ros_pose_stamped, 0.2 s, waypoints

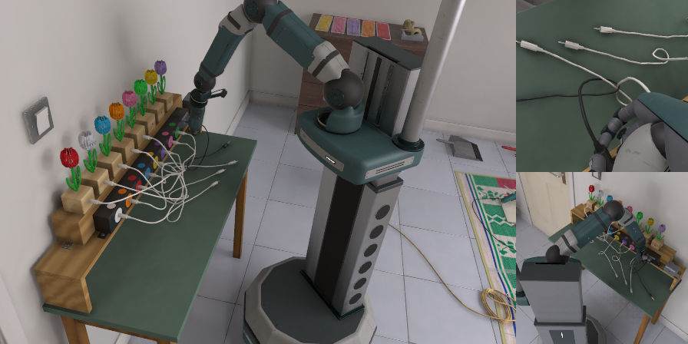R 296 -529 162, -15 -75 -64, 45 53 -72, 2, tips 18 34 106, 20 56 108, 7 45 63. Base. Camera 877 855 1040, -44 -68 -59, -86 50 7
pose: {position: {x: 0.2958, y: -0.5285, z: 0.1619}, orientation: {x: 0.241, y: 0.873, z: -0.423, w: 0.031}}
gripper: {position: 0.0019}
thumb: {thumb_x: 0.0184, thumb_y: 0.0338, thumb_z: 0.1061}
index: {index_x: 0.0202, index_y: 0.0560, index_z: 0.1076}
middle: {middle_x: 0.0067, middle_y: 0.0453, middle_z: 0.0632}
base: {forward: 0.0000, left: 0.0000, turn_left: 0.000}

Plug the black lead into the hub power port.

pose: {position: {x: 0.2983, y: -0.5323, z: 0.1619}, orientation: {x: 0.245, y: 0.872, z: -0.422, w: 0.029}}
gripper: {position: 0.0010}
thumb: {thumb_x: 0.0202, thumb_y: 0.0511, thumb_z: 0.0968}
index: {index_x: 0.0226, index_y: 0.0388, index_z: 0.0958}
middle: {middle_x: 0.0067, middle_y: 0.0453, middle_z: 0.0637}
base: {forward: -0.0001, left: 0.0000, turn_left: -0.001}
